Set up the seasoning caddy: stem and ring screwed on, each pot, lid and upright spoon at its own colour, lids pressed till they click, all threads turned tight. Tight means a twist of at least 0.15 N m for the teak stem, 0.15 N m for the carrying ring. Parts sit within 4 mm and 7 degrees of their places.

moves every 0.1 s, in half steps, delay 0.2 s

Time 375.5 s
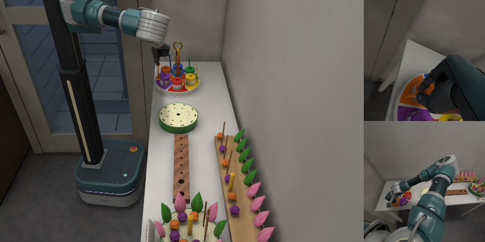C540 R470684582495600497524504597000t515537624i517553625m507545563r490542556l478542551e475600486

Rt500499500r500499500
Rt500498500i500502500
Rt500498500i500502500
Rt500494500i499508500m500500502r500500501l500499501
Rt501491500i499512500r500498503
Rt501493500m500499507r500499506l500499504
Rt500496500i499506500m500499504
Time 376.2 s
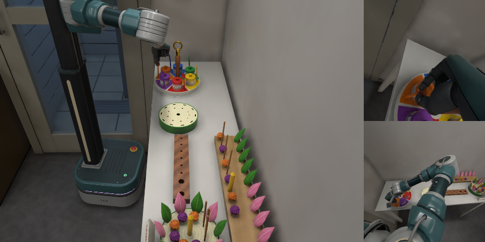C540 R470684582495600497524504597002t514533624i517556625m507545563r490542556l478541551e475600486

Rm500499506r500500503l501499506
Rm500500505r500500502
Rr500500502l501499504
Rr500500502l500500502
Rm499500501r500500502l500500501
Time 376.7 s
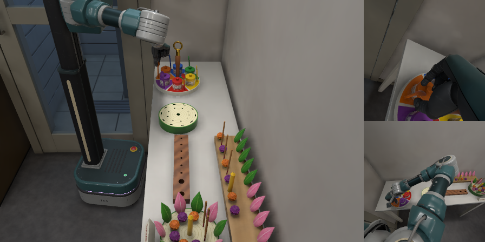C540 R470684582495600497524504597014t515526624i515567625m507543571r490540563l479539558e475600486

Rr500500502
hold
R499496502m500500501
R499480504
R502462507
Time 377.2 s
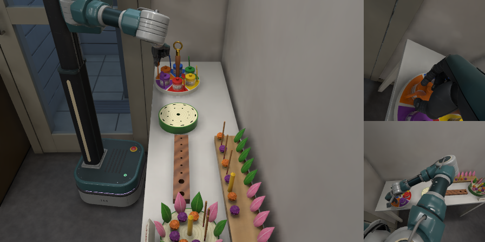C540 R470684582495600497524504597014t515526624i515567625m506543574r490540566l479539559e475599486

R507456512501510498500
R508460517501520498500
R511472520501530498500
R514480523501534496500
R514488525501536496500
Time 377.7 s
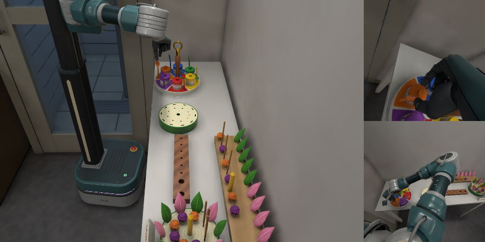C540 R472675585496600498533503594014t515526624i515567625m506543574r490540566l479539559e475597486

R516492525501538496500
R517496528501538496500e516528530
R517498528501538496500e518522538
R517500528501538496500
R517500528502536494500
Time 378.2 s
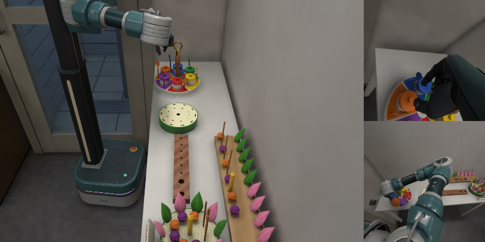C540 R477673591498600500563501578014t515526624i515567625m506543574r490540566l479539559e479604493

R517504528502536494500
R516506525501536496500
R514506523501534496500
R511510520501528496500
R508516517501520498500e506516531
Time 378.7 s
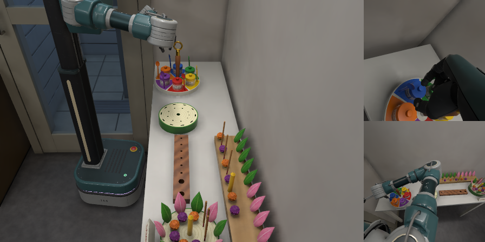C540 R482673598502600502585497552014t515526624i515567625m506543574r490540566l479539559e482612506

R505520512501510498500
R502514507499504498500
hold
R499500502500500500500
hold
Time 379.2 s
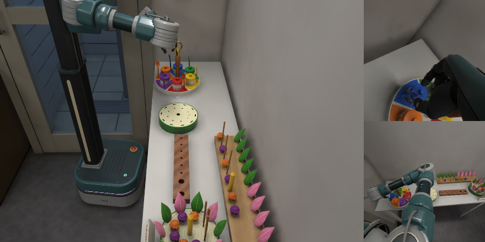C540 R484677601504600502591496541014t515526624i515567625m506543574r490540566l479539559e483615510

hold
R497480503
R497458503
R499434502500496500500e504456493
R500418500498490499500e504440487
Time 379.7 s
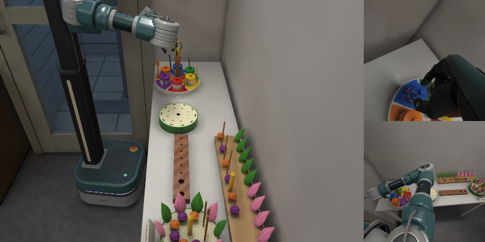C540 R484674601504600502591496541014t515526624i515567625m506543574r490540566l479539559e483613510

R505406495498480499500
R514404487498474499500
R531410473498472499500
R543424458498472499500e468448422
R554448441498476499500e459466409
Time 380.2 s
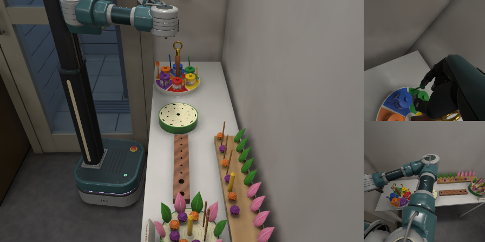C540 R486654599504600502585496552014t515526624i515567625m506543574r490540566l479539559e483600504

R556472427500476500500
R545488415498474499500
R522496409498472499500
R483500414498472499500
R447504422498472499500
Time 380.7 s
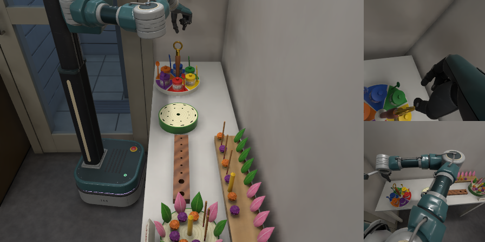C540 R499642582504600501570496571014t515526624i515567625m506543574r490540566l479539559e472593481

R424512439496474499500e427506429
R418526452496476499500e432512441
R426552466498476501500e444524457
R440574477498474501500
R460592487498472501500
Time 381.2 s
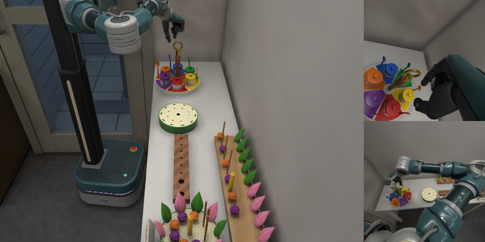C540 R485645562505600501549497587014t515526624i515567625m506543574r490540566l479539559e451597459

R477596493498472499500
R488592499498478499500
R494580500498484499500
R498560501
R498542501
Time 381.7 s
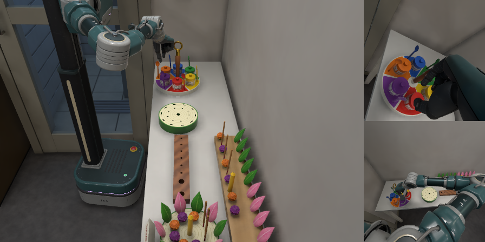C540 R477667558505600501530498596014t515526624i515567625m506543574r490540566l479539559e447607457

R497522503
R497506503500500500500
hold
R499498502
R499502502t500502500i500498500
